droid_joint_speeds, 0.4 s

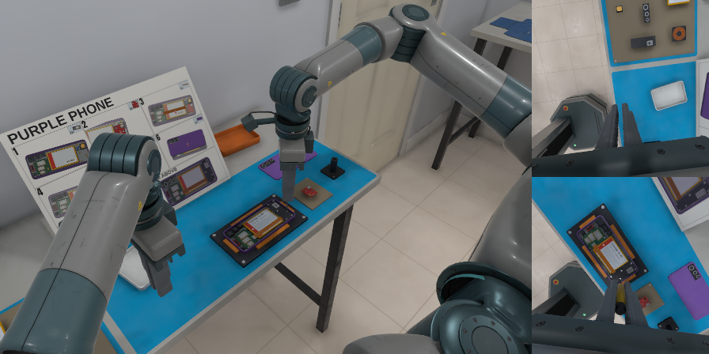R joints 105 12 -94 104 -76 85 -135, 512 40 929, 0 0 -100, 71 -70 0, 14. L joints 103 69 -83 119 -76 104 -38, 476 391 976, 0 0 -100, 100 0 0, 9. Torso joints 584. Base. Camera 83 537 1545, 53 -53 -66, -70 -71 0

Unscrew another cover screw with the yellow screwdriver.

[0.09, -0.01, -0.05, -0.02, 0.09, -0.04, 1.05, 1.00, 0.00, 0.00, 0.00, 0.01, 0.00, 0.00, 0.01, 0.93, 0.000, 0.000, 0.000, 0.000]
